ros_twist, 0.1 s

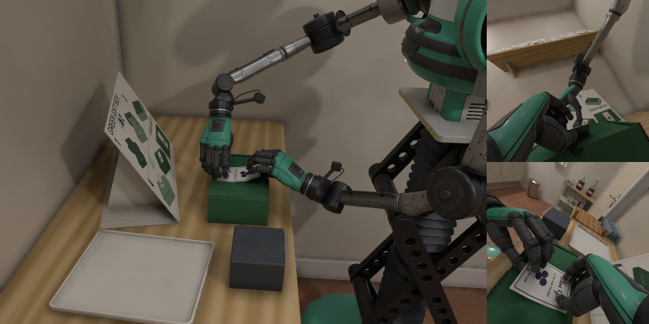R 494 -75 91, -9 2 -100, 14 99 1, 30, tips 15 24 124, 21 69 126, 4 69 124, -13 70 122, -28 72 109. L 410 -72 106, 79 -46 -39, -46 -4 -89, 19, tips 15 -29 124, 21 -63 125, 4 -63 126, -12 -63 121, -27 -62 109. Base. Camera 432 921 671, 1 -87 -49, -100 -4 4

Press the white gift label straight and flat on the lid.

right_twist: {linear: {x: 0.000, y: 0.000, z: 0.000}, angular: {x: 0.00, y: 0.00, z: 0.00}}
right_gripper: {position: 0.030}
right_thumb: {thumb_x: 0.000, thumb_y: 0.000, thumb_z: 0.000}
right_index: {index_x: 0.000, index_y: 0.000, index_z: 0.000}
right_middle: {middle_x: 0.000, middle_y: 0.000, middle_z: 0.000}
right_ring: {ring_x: 0.000, ring_y: 0.000, ring_z: 0.000}
right_little: {little_x: 0.000, little_y: 0.000, little_z: 0.000}
left_twist: {linear: {x: 0.008, y: -0.001, z: -0.002}, angular: {x: -0.18, y: 0.80, z: 0.04}}
left_gripper: {position: 0.022}
left_thumb: {thumb_x: 0.000, thumb_y: 0.000, thumb_z: 0.000}
left_index: {index_x: 0.000, index_y: 0.000, index_z: 0.000}
left_middle: {middle_x: 0.000, middle_y: 0.000, middle_z: 0.000}
left_ring: {ring_x: 0.000, ring_y: 0.000, ring_z: 0.000}
left_little: {little_x: 0.000, little_y: 0.000, little_z: 0.000}
cmd_vel: {linear: {x: 0.000, y: 0.000}, angular: {z: 0.00}}
